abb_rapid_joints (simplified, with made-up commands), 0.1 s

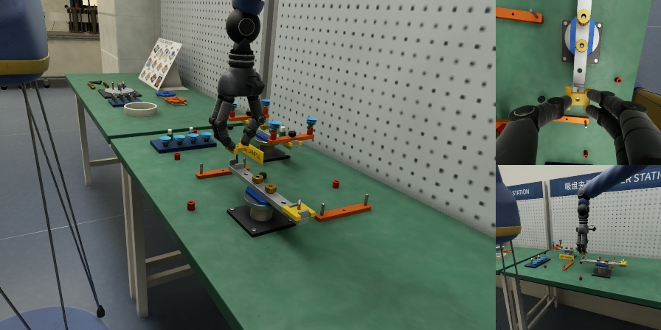R joints 97 52 -115 128 -72 -9 -18, 562 -279 158, 0 -1 -100, -100 -3 0, 24, tips 0 -23 176, 15 24 178, -15 24 178. Torso joints 837. Base. Camera 152 -1046 446, 46 80 -38, 88 -48 6
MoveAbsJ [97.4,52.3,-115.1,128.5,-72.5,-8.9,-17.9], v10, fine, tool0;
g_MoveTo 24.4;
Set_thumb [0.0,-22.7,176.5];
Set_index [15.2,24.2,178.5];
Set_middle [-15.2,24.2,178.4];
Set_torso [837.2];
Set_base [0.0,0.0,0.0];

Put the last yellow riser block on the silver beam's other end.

MoveAbsJ [97.2,52.2,-115.1,128.3,-72.5,-8.7,-18.1], v10, fine, tool0;
g_MoveTo 9.6;
Set_thumb [0.0,-6.6,170.5];
Set_index [15.2,10.6,174.2];
Set_middle [-15.2,10.7,174.1];
